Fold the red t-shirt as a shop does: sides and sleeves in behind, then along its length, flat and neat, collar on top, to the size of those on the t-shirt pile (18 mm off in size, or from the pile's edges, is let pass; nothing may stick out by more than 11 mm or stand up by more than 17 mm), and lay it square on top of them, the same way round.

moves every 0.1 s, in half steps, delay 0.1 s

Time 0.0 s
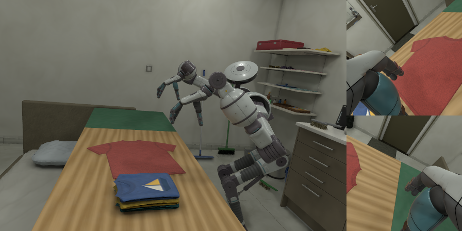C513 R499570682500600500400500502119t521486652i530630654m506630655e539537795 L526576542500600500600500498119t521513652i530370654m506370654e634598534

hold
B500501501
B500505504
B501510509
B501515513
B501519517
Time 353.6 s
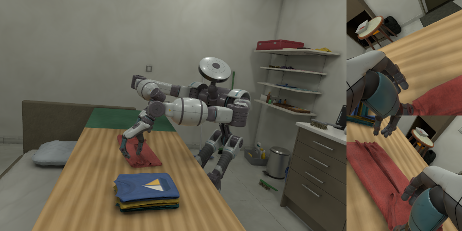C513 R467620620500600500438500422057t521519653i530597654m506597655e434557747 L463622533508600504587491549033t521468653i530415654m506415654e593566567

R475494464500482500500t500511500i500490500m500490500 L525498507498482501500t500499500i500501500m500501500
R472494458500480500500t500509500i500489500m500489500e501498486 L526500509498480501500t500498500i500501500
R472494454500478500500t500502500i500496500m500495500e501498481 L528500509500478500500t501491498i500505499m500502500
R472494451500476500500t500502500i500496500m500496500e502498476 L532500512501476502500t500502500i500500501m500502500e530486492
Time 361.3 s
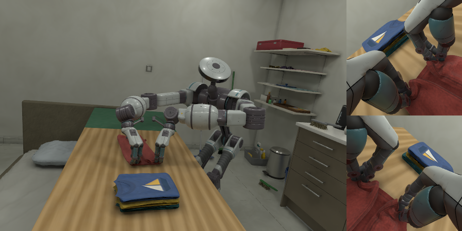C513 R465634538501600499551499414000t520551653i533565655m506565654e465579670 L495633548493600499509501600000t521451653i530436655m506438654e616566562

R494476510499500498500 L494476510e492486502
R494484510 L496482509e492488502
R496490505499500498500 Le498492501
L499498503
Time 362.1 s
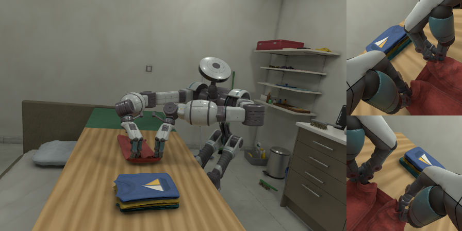C513 R464628540502600497551497414000t520551653i533565655m506565654e462577673 L494628551493600497509503600000t521451653i530436655m506439654e614562563

L498500501
hold
hold
L500500500
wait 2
R496490509 L496490509498500501500
R492478518497500499500 L492478518
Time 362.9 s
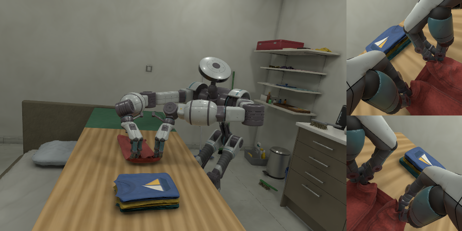C513 R464628540502600497551497414000t520551653i533565655m506565654e462577673 L494628551493600497509503600000t521451653i530436655m506439654e614562563

R488468528e472486532 L488470528497500499500
R487466530496500498500e471482535 L488466532497500499500
R486462531 L487464533496500500500
R485460534496500498500 L486460536
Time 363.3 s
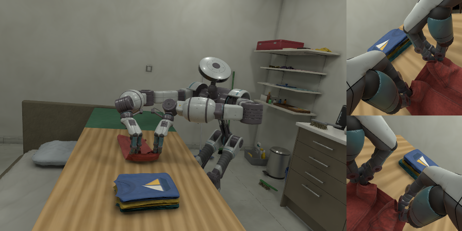C513 R462623545503600496551495414000t520551653i533565655m506565654e457575679 L492623556493600496509505600000t521451653i530436655m506439654e611560563

R483458539 L483460539497500499500
R481458543496500498500 L481456543496500500500e469470511
R481452548496498498500 L479454549496500500500
R479450551495500496500 L480450553496500500500
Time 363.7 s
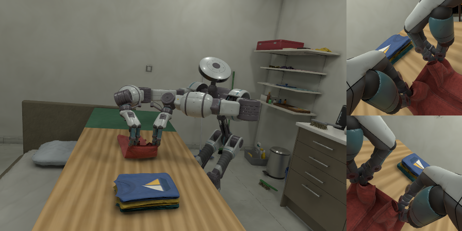C513 R459614552504600493551492414000t520551653i533565655m506565654e451572688 L488614563492599493509508599000t521451653i530436655m506439654e606556565

R478448554 L480452553496500500500
R477450557496500498500e469480559 L479448556495500498500
R476450559495498496500 L476450559495500498500e455466521
R475454565495500496500 L475452565495500498500e451464523
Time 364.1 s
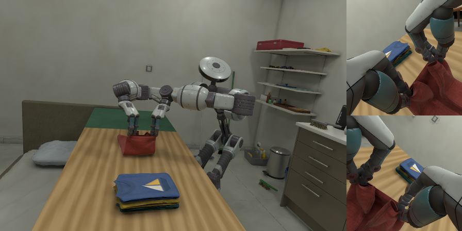C513 R455604563505599490551489415000t520551653i533565655m506565654e445569700 L484604574492599489509511599000t521451653i530436655m506439654e599550567

R472454569495500496500 L472454569494500501500e453454527
R470462572495500496500 L474464572494500501500e449438536
R469470575495500496500 L473470573493500499500e447440540
R469474575495500496500 L469474575493500499500e444442543
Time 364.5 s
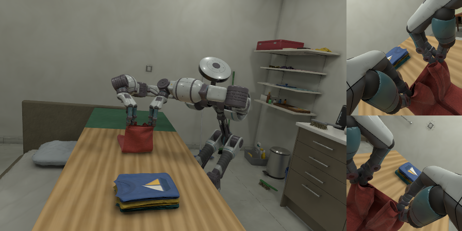C513 R449595577508599486551484415000t520551653i533565655m506565654e439567714 L479595588491599485509516598000t521451653i530436655m506439654e589541573

R471492574495500496500 L471492574493500499500e442448547
R472508571494498494500 L472506571493500499500e442462544
R472526569494498494500 L474526568493500499500e438494537
R472536564494500494500 L473534566494500501500e439506535
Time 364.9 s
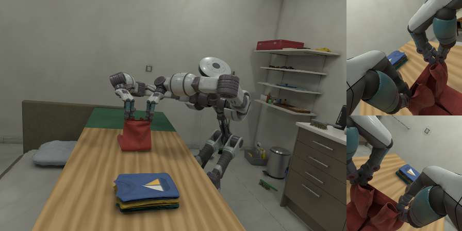C513 R443592592510598482550479416000t520551653i533565655m506565654e435569730 L473593603491598480509521597000t521451653i530436655m506439654e577531582

R475542560495500496500 L475540560494500501500
R477540557495500496500 L477540557494500501500
R480536553494500497500 L480538553494500501500e447490544
R481538548495500496500 L482538549493500499500e450478549
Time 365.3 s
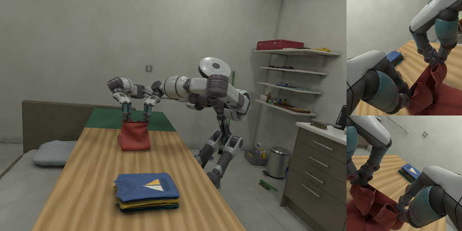C513 R438600604513597478550474417000t520551653i533565655m506565654e433576744 L467600615491596475508526596000t521451653i530436655m506439654e565533589

R482538545496500498500 L484534546e456490541
R484538541496500498500 L487538542496500500500e459512530
R488536535496498498500 L487536533
R487534530498500497500 L487534530496500500500
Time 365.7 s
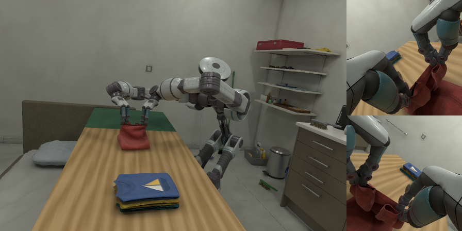C513 R434607614515595474549470418000t520551653i533565655m506565654e433581755 L464607625491595471508530595000t521451653i530436655m506439654e555531597

R488532528498500497500 L490530527
R491526524 L492526523
R494514513 L495514512498500501500
R499506503 L498506505
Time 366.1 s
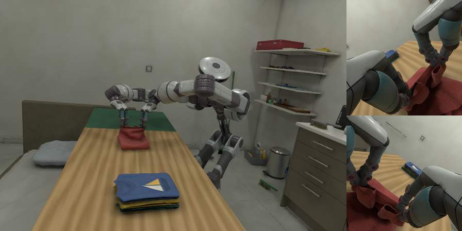C513 R432614619517595473548468419000t520551653i533565655m506565654e434585761 L461614630491595469508532594000t521451653i530436655m506439654e549535601

hold
hold
R500500500498500501500
hold
